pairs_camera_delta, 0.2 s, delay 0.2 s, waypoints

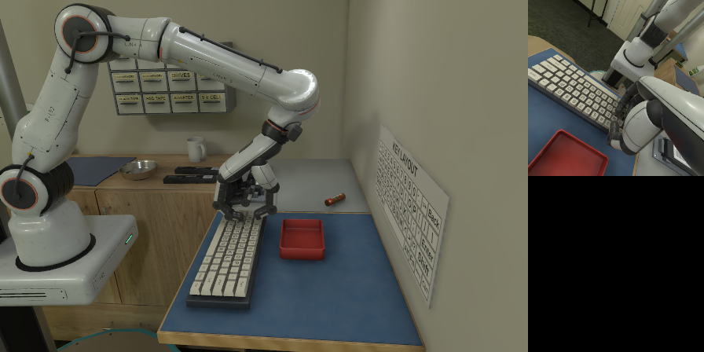R -32 99 762, 13 94 30, -99 10 9, 8, tips 24 45 155, 25 88 157, 9 62 105, -14 57 94, -30 56 84. Base. Camera 412, -4 -93 -37

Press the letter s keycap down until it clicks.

position x=+1 y=+4 z=-1 rotation rx=+0.6 ry=+4.2 rz=+1.6 grip=+1 thumb thumb_x=+0 thumb_y=-1 thumb_z=+0 index index_x=+0 index_y=+0 index_z=+0 middle middle_x=+0 middle_y=+0 middle_z=+0 ring ring_x=+0 ring_y=+0 ring_z=+0 little little_x=+0 little_y=+0 little_z=+0 | base forward=+0 left=+0 turn_left=+0.0
